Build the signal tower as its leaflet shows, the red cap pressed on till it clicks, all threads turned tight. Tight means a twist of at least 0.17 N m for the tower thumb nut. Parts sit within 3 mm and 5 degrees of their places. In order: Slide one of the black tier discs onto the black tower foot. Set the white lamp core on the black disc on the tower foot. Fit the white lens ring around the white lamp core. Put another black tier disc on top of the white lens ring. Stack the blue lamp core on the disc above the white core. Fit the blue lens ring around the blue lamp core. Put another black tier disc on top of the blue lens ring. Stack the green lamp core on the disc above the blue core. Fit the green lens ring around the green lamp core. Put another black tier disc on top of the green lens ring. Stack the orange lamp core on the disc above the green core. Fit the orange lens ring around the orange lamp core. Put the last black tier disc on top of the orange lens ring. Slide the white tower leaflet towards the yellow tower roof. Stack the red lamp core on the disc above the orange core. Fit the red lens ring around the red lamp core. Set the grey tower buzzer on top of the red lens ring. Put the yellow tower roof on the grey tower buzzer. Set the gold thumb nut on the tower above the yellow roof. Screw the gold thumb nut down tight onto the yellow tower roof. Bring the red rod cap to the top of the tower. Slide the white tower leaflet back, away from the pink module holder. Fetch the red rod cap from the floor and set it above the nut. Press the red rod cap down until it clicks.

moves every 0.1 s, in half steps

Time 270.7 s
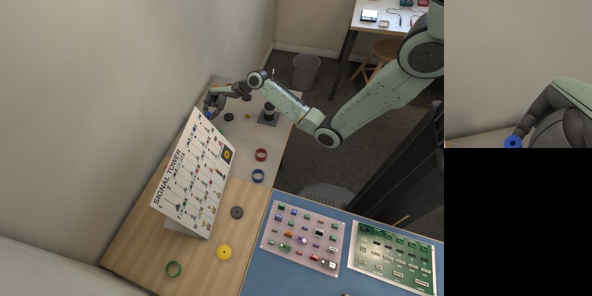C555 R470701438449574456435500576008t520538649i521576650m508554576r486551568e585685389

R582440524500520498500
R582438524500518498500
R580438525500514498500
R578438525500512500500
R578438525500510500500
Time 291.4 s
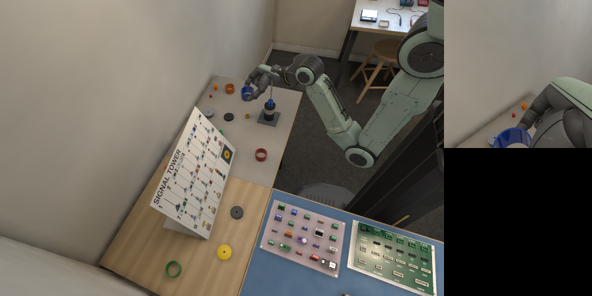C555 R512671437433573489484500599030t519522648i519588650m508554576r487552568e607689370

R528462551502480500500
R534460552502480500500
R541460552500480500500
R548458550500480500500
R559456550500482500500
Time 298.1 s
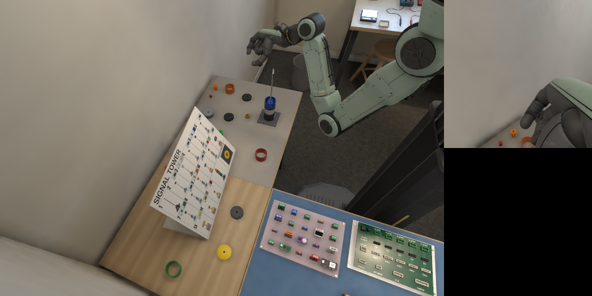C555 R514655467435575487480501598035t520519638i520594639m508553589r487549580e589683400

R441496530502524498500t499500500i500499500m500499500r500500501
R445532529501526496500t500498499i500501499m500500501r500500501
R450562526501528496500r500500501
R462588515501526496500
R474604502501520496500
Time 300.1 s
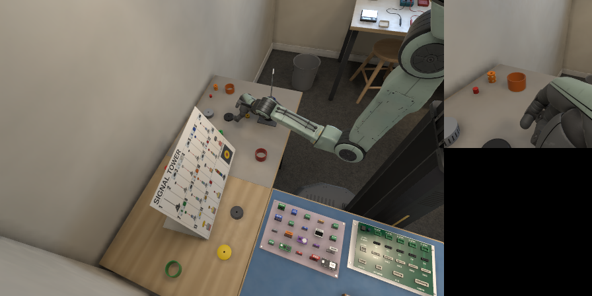C555 R496728461442581511518500598036t520518636i520594638m508553590r487549580e598689376

R486512503
R475524506
R473528506
R475526506
R479522505
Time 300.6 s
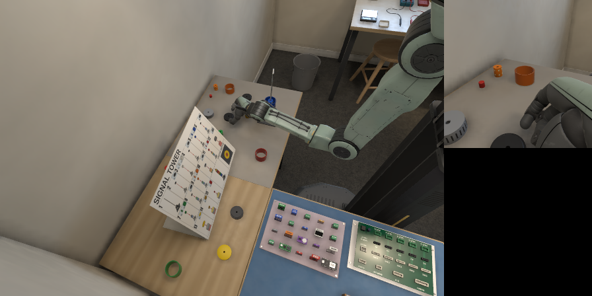C555 R490735463442581511518500598036t520518636i520594638m508553590r487549580e594688378

R481518504
R486514503
R490510502
R494504501
hold
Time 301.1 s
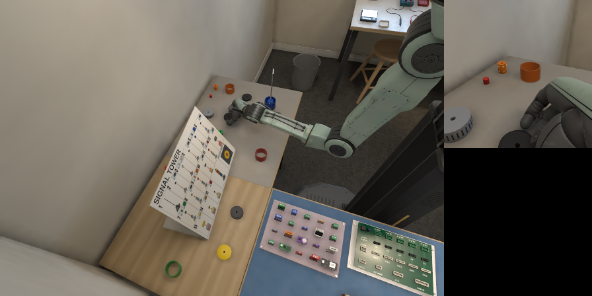C555 R487738463442581511518500598036t520518636i520594638m508553590r487549580e591688380

hold
hold
R498502500t501504494i501497494
R496504501t502505492i502495492
R496504501
R498506500t501503497i501496497
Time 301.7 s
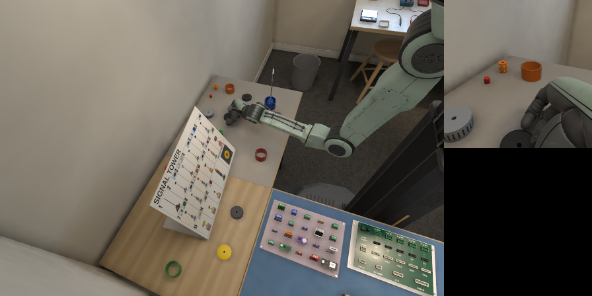C555 R486738463442581511518500598029t522523629i522589630m508553590r487549580e590687381

R496506501t500503500i500496500
R496504501i500495500
R498502500t499500502i500498500
Rt500504500i501495498m500500497r500500497
Rt500508499i501492497m500499496r500500496
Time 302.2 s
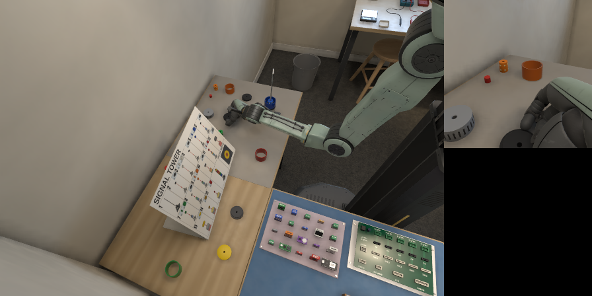C555 R486739464442581511518500598028t522523630i522587630m508553588r487549578e589687381

Rt500510498i501492497
R500494500t501512496i502489497m500500496r500500496
R500482500m500500496
R500460500m500500496r500500497
R503442497500498500500m500500496r500501497
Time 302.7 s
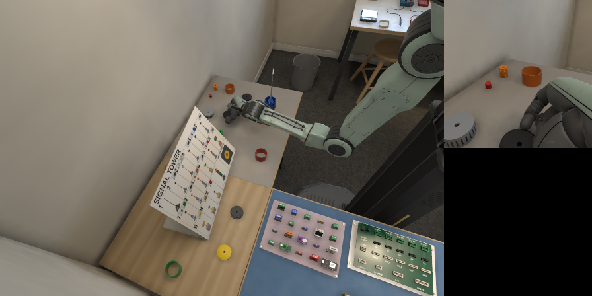C555 R486733464442581511518500598027t522524630i523588631m508552582r487549573e590687381

R513424495500496498500
R521410495500492498500t501511496m500500496r500501497
R527402494500488500500
R534400494500486500500m500501497r500501497
R536400494500484498500
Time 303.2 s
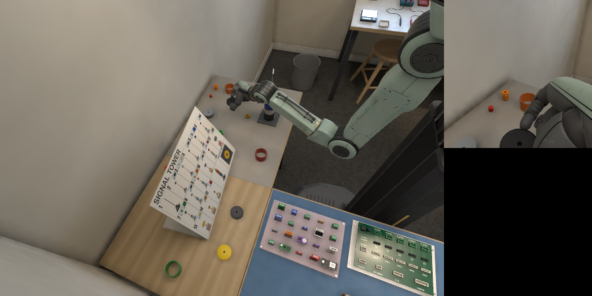C555 R493708462442581505509500600027t522524629i523588631m508553577r487550569e594688379

R536400496499484496500
R534398498500484498500m500501499r499501499
R537400500500482498500
R544404502499480496500
R552406502500480498500
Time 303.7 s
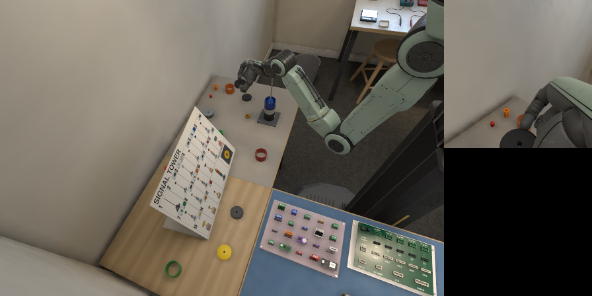C555 R503683461444583497494500600028t522524629i523588631m508554576r486551567e592687384

R564414502500480500500
R574424500500480500500
R581432496498480500500
R585438495498480502500
R585452495498482502500
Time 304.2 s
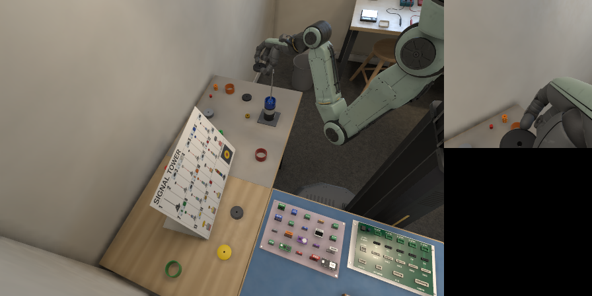C555 R525662459444582486474499597028t522524629i523588631m508554576r486551567e593686392

R578466492498484502500
R558488493498488500500
R534508498498492500500
R514510499
R504504499
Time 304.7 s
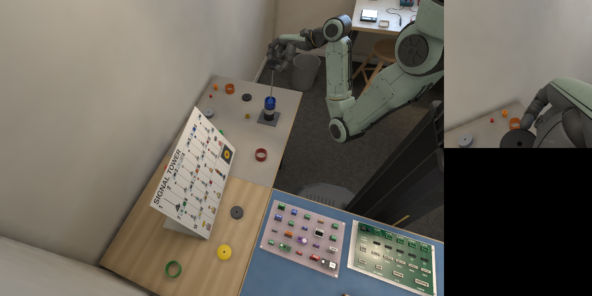C555 R536660457444581481467500594028t522524629i523588631m508554576r486551567e598686394

hold
hold
R502508502502500500500
R505516503505500497500
R502516502
R500512500
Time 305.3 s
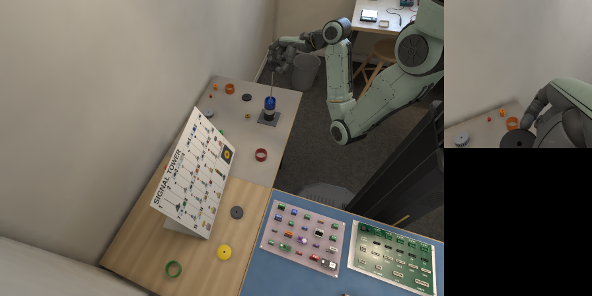C555 R537662458446582482467498594028t522524629i523588631m508554576r486551567e599687391

R500514500
R500516500
R500526500
R500540500
R500560500
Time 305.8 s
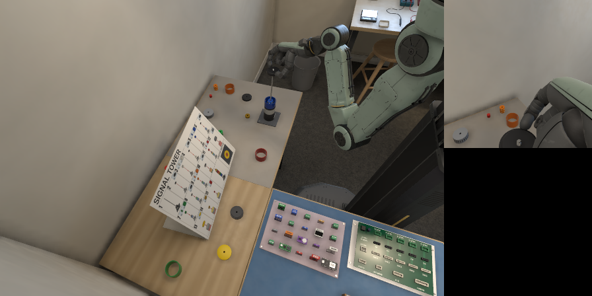C555 R537669458446582482467499594028t522524629i523588631m508554576r486551567e601688385

R500576500
R500590500
R500596500
R500596500
R500590500
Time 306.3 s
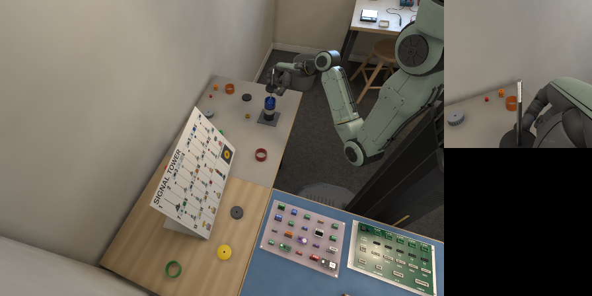C555 R537694458446582482466499594028t522524629i523588631m508554576r486551567e607689369

R502576500
R502560500
R500540500
R500524498
R500510498
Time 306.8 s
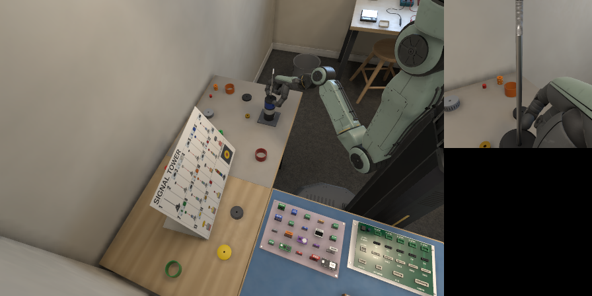C555 R537708458446582482467498594028t523524629i523588631m508554576r486551567e609689363

R500504500
R500504500500500500500
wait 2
Rt501508502i499494504
Rt502498513i497508515m500499504r501499502
Rt496480520i496530518m500500507r501498506
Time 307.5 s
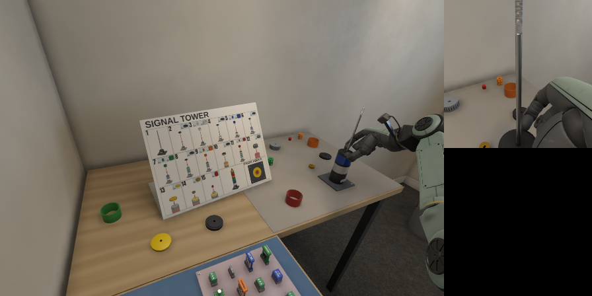C530 R616599418449582526542497591027t524525633i522588636m508554577r486551568e602580300

R497508501t497469516i498536512m500499512
Rt498469506i500526502m500499509r500499507
Rt498480499i501510499m500500506r500499507
Rm500500503r500499506
Rt498496499
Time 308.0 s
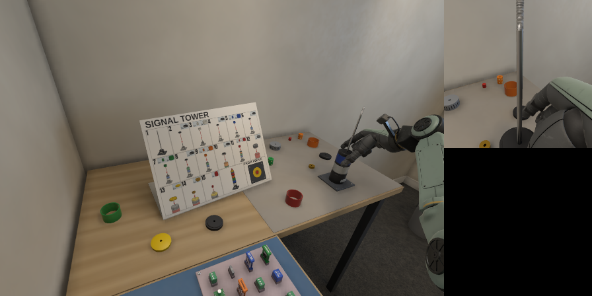C530 R616600418449582525541498591081t520488648i520625648m508553589r487549578e602580300

Rt500503501
R508482498499500502500t500507501i500496501
R520456492498500503500t500511501i500493502
R523430491t500511500i500491501
R519410493499500502500t500510500i500490501
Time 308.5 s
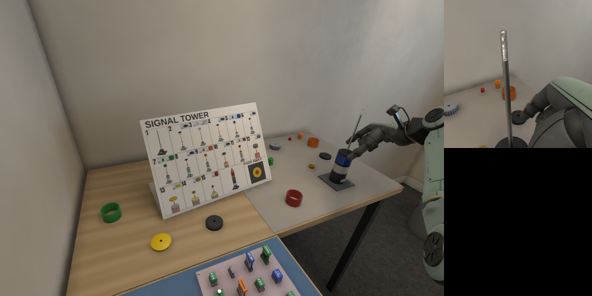C530 R619591417447581525542499591068t519499649i520618650m508553590r487548580e603580303

R508398498501498503500t500510500i500489500
R501392503499498504500t500510500i500490500
R490392508499498504500t500511500i500490500
R478396512501498503500t500510500i500490500
R461410515502496504500t500509500i500490500
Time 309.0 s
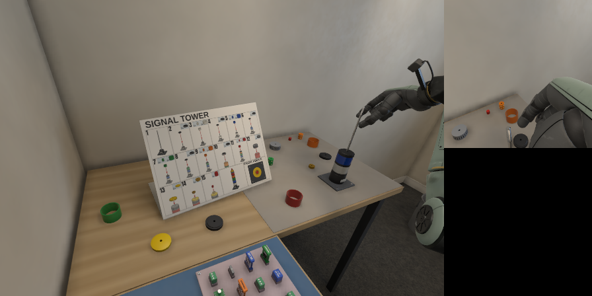C530 R618562418445580525541500591044t519514649i520602650m508553590r487548580e612579320

R448428521501496506500t500508500i500490500
R436454525501496506500t500500499i500499500m500500499
R426482528t500497500i500499500m500500499
R420514531502498504500t500499500i500497500m500500499
R417540532503496507500i500498499m500500501
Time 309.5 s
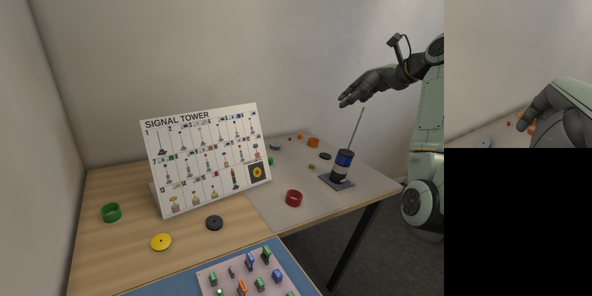C530 R600553425442578524539500592037t519517649i520594650m508553589r487548580e611578329

R424562529t500507499i500494499m500500499r500500499
R432578527502498504500t500502500i500498500m500500501r499500500
R441588524502498504500t500501500i500499500r499500500
R450594522502498504500t500504500i500495500m500500499r500500499
R458600520t500501500i499500500m500500501r501500500
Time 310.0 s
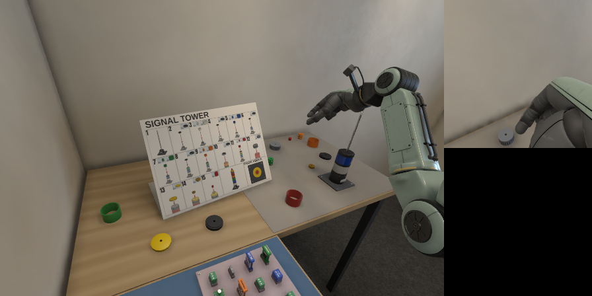C530 R581573432438575523535501594031t519521649i520590650m508552589r486548579e606580317

R466604519503500502500m500500501
R470606516m500500501r500500501
R473606516501498503500i500501500
R476604515501498503500
R478602515
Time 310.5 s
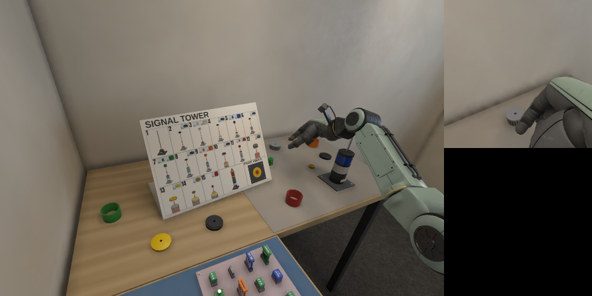C530 R572601437436574522533501594031t519522649i519591650m508552590r486548580e605580311

R480590513502500501500
R482572510
R487544506
R496518502
hold
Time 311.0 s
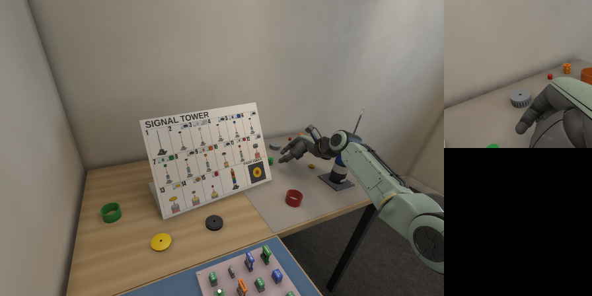C530 R568617440436573522533500594031t519522649i519591650m508552590r486548580e605580311

R503500499
Rt500501500i500499500
R491508503t500504500i500496500
R477520509t500505500i500495500
R471524512t500505500i500495500
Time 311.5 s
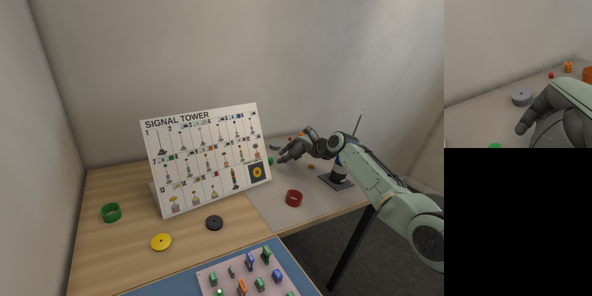C530 R566619441436573522533500594026t519525649i520588650m508552590r486548580e605580312

R473524511t500504500i500495500
R477520509t500504500i500495500
R478516507t500499500i500499500
R484512506t500504499i500495499m500500499r500500499
R488510504t500501500i500499500m500501500r501500500
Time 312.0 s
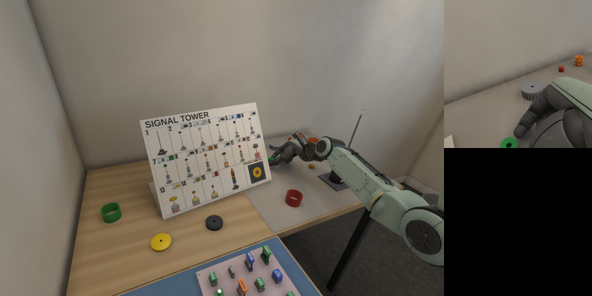C530 R560624443436573522533500594020t520528649i520583650m508552590r486548580e604580316

R493506503t500502500i500497500m500500499r500500499
Rt500505499i501494499m500500498r500500498
R500500500t500501500i500499500m500500501r500500501
Ri500501500m500500501r500500501
Rt500498501i500502501
R498500499t500502500i500497500
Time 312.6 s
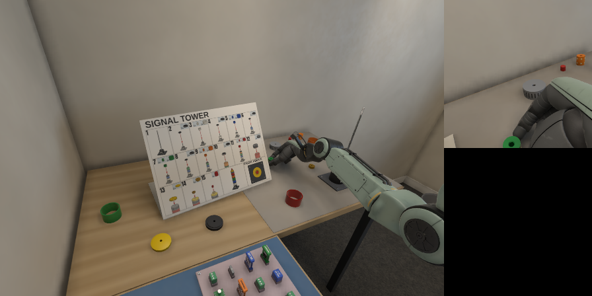C530 R559625444436573522533500594016t520531648i520581650m508552589r487548580e603580316

Rt500504500i500496500
R497500501t500505500i500495500
Rt500504500i501496500
Rt500504500i501495500
Rt500504500i501495500
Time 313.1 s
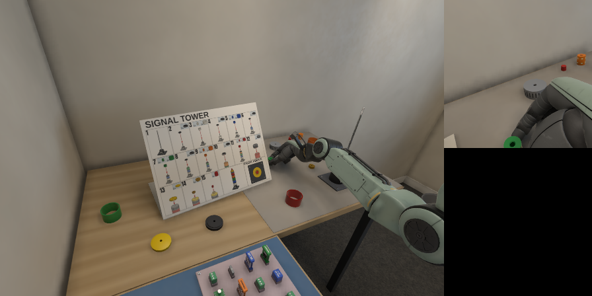C530 R558625444436573522533500594009t520536649i521575650m508552589r487548580e603580317

R500494500t500502499i500497499
R501486498t500507498i500493498m500500497r500500497
R501470498t501511496i501490496m500500496r500500496
R504452498t501511497
R513432494t501511497i502489497m500500496r500500496
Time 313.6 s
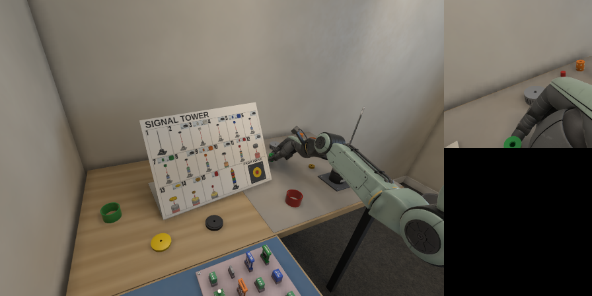C530 R559618443436573523533500594007t520537648i521573650m508553586r487548576e604580316

R522418488m500500496
R530410484m500500496r500500497
R537406484500500500500m500500496r500501497
R541408481
R545410479m500500496r500501497
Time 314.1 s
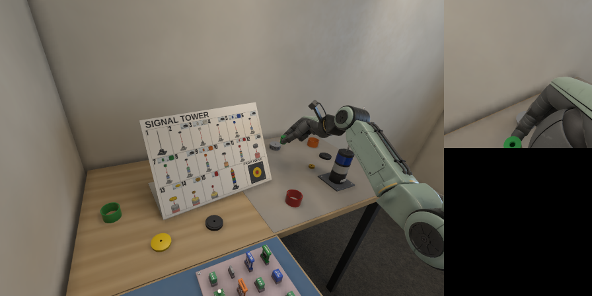C530 R567594439436573523534500594007t520537648i521573650m508553580r487549571e604580314

R549412477
R550412478m500501497r500501497
R552412479
R553414477
R557418475m500501499r500501499
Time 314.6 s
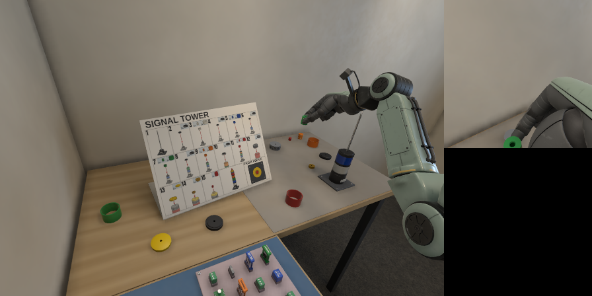C530 R581570432436573523534500594007t520537648i521573650m508554576r487550568e606580318

R564422475
R571428472
R575434470
R577440469
R580444469
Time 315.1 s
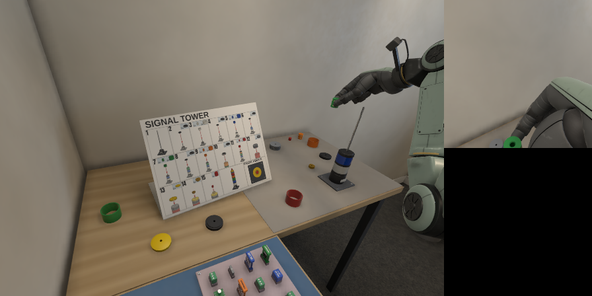C530 R600551424436573523534500594008t520537648i521573650m508555576r487551567e612578328

R580454469
R575466470
R556486480
R535506487
R516512494
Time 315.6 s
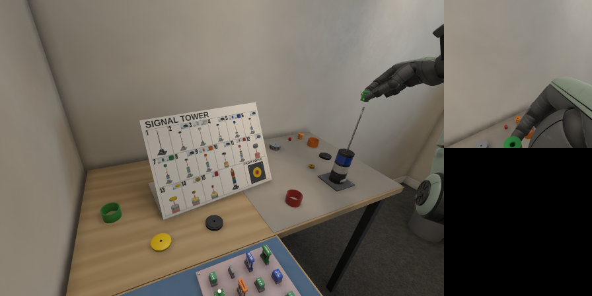C530 R617545418436573523534500594008t520537648i521573650m508555576r487551567e621576332

R506506499
R502502501
hold
hold
R500506500
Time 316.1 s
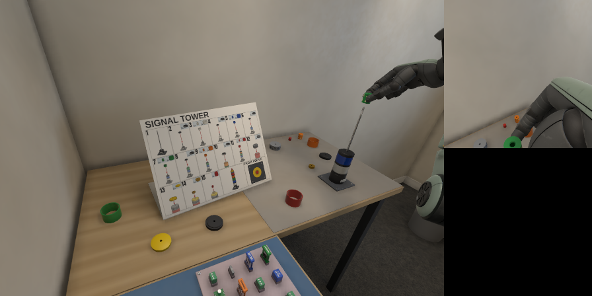C530 R618546417436573523534500594008t520537648i521573650m508555576r487551567e621576331

R502516501497500501500
R502518501
R502514501
R500512500
R500512500
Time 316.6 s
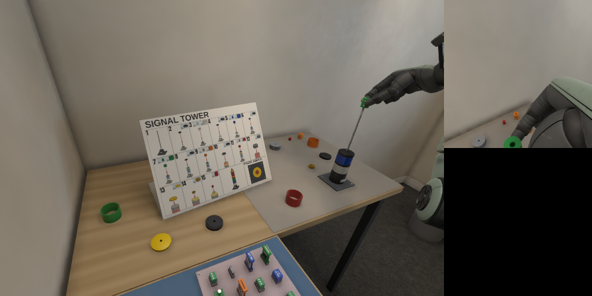C530 R618550418436573522534502594008t520537648i521573650m508555576r487551567e619577329

R500522500
R500536500
R498552499t502511498
R498566499
R500580500
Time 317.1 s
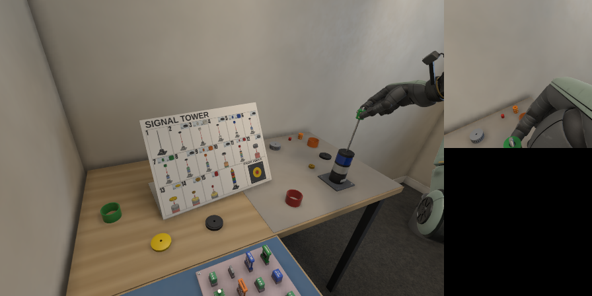C530 R618562418436573522533502594008t520537649i521573650m508555576r487551567e614579321

R500590500
R500592500
R500588500
R501574498
R501558498
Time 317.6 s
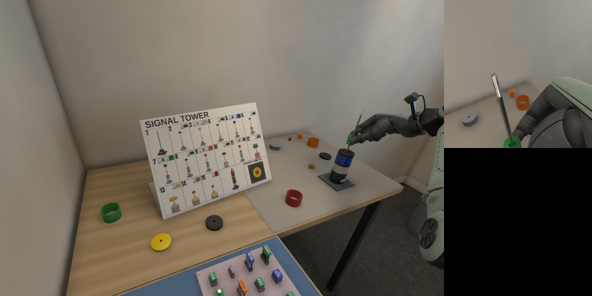C530 R618585418435573521533502594008t521537649i521573650m508555576r487551567e606580309

R500542500
R500526500
R498514499
hold
hold
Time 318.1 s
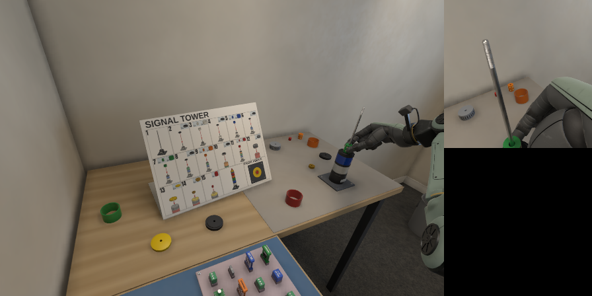C530 R618592418436573522534501594008t521537649i522573650m508555576r487551567e605580306

hold
R500500500500498500500t500507498i500493498
R502500501500494500500t500502500i500498500
R501500503500494500500t500499500i500501500
R499500502498494499500
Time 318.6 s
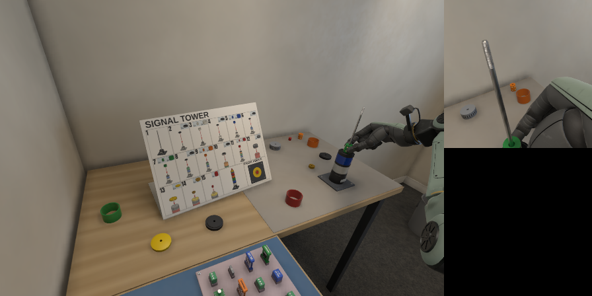C530 R618592418435573520530501595010t521535649i521574650m508555576r487551567e606580308

R499500502498494499500t500499500i500501500
R503496499500496500500i500501500
R522484488503498499500t500496500i500504500
R541472474t499493500i499508500m500498504r500498504
R544468462501500498500t499491500i498510500m500499504r500497507
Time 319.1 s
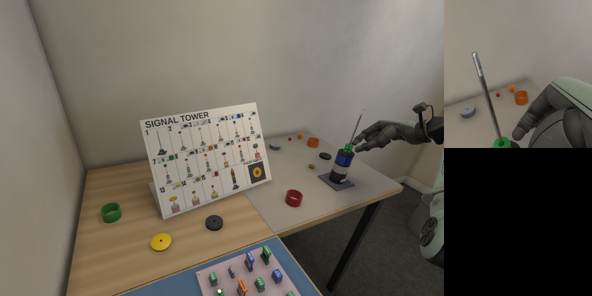C530 R624588414435574519528500596017t520530649i521581650m508553578r487550569e607580310

R532468451499500497500t499490500i498511500m500498509r500497508
R501474443498494496500t499489500i499511500m500499509r500499507
R470478437499488494500t500489500i500511500m500500508r500500505
R438480438499482494500t500488500i500511500m500500505r500500504
R417482441498480496500t500488500i500511500
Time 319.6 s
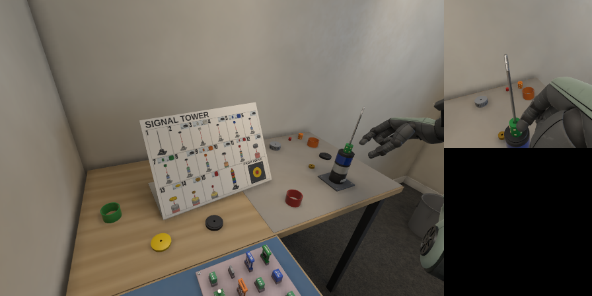C530 R618581398437577513519499598042t519514649i519598650m508552589r487548579e603580304

R404484449498478496500i500509500r500500501
R399484460498476496500
R397484475498478496500
R400482489499480497500
R405482502501482498500
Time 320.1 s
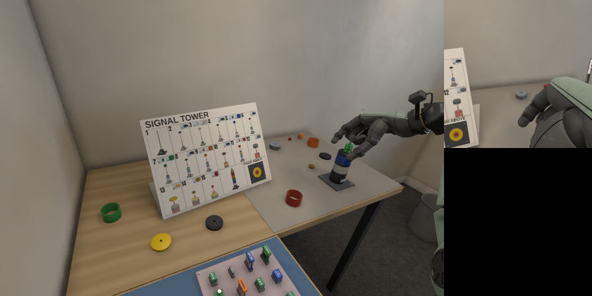C530 R591577390440580500500500600052t519507649i519605650m508552589r487548579e598579294

R410484513501486498500
R413484520501490498500
R414486522500492500500
R414490522500494500500
R413494520
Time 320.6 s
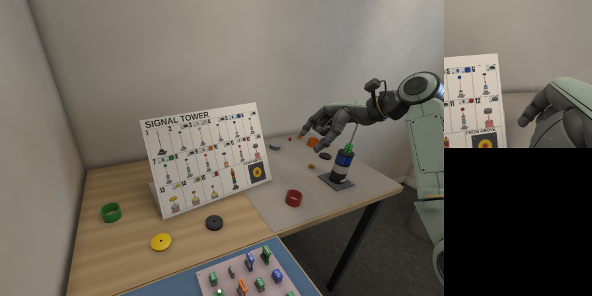C530 R568574395442581495492501600052t519507649i519605650m508552589r487548579e604580298

R411500511
R412504502501504503500
R416510490501508503500
R418516482502508504500
R422520477502508504500
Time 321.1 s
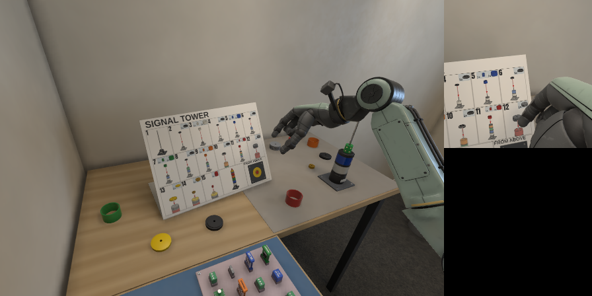C530 R545576394441581498497500600052t519507649i519605650m508552589r487548579e608580298

R425522472501510503500
R424522470501510503500
R425522468499510504500
R428524467499510504500
R427524469502508504500
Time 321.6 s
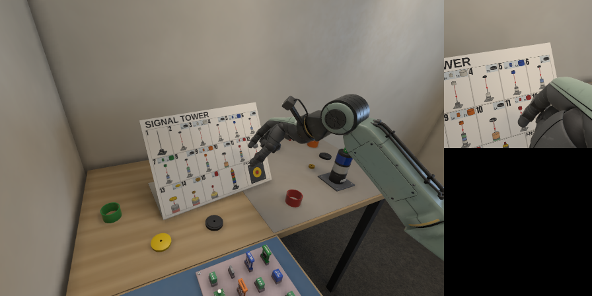C530 R524583386439579504506500600052t519507649i519605650m508552589r487548579e614579297

R421524467501508503500
R415526466501508503500
R409526464501508503500
R404526464499506502500
R401526461498504503500
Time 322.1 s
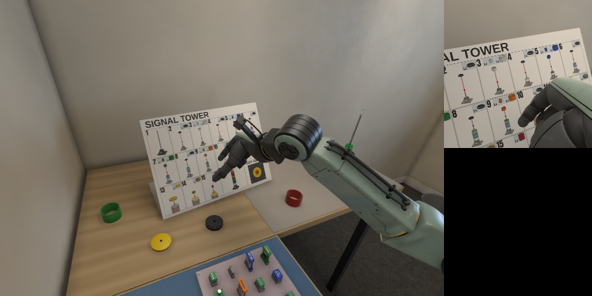C530 R502589377438578509513500599052t519507649i519605650m508552589r487548579e608580305

R401526461499504504500
R402526460501504503500
R404524456499504502500
R405526455499504502500
R407528456501504503500
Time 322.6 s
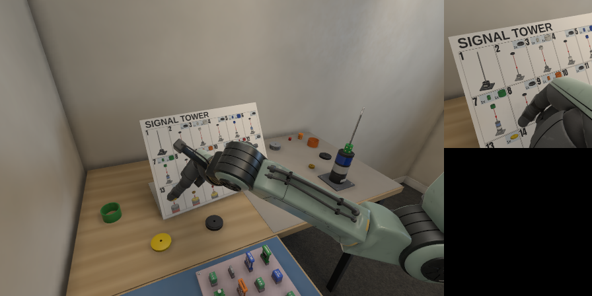C530 R472597365437577512518500598052t519507649i519605650m508552589r487548579e590579310

R407530456501504503500
R406532460501502503500
R406536472499502504500
R409538486499504504500
R417540503499504504500
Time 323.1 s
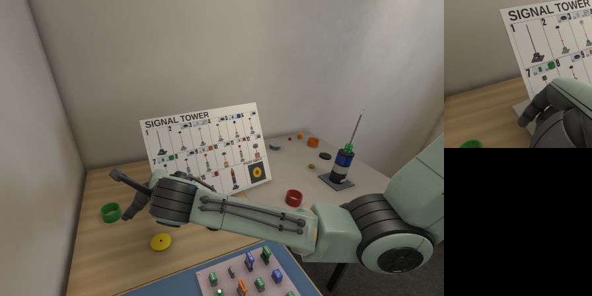C530 R447607357435574515522500597052t519507649i519605650m508552589r487548579e568573310

R426540521501504503500
R440540530499504502500
R451538530499504502500
R467528524
R487512513
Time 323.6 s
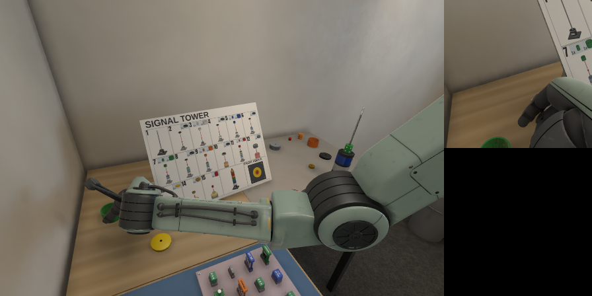C530 R432616363434573517525500597052t519507649i519605650m508552589r487548579e550564313

hold
hold
hold
hold
R488514504
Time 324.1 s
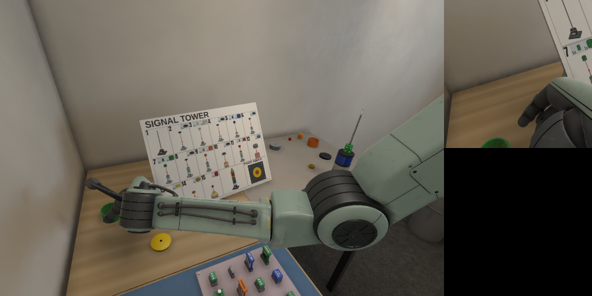C530 R433617363434573517525500597052t519507649i519605650m508552589r487548579e550564313

R478524507t500504500i500497500
R476526508t500507500i500493500
R477524506t500499500i500501500
R480520506t500503500i500497500m500500499r500500499
R482514505t500499500i500500499m500501500r500500501
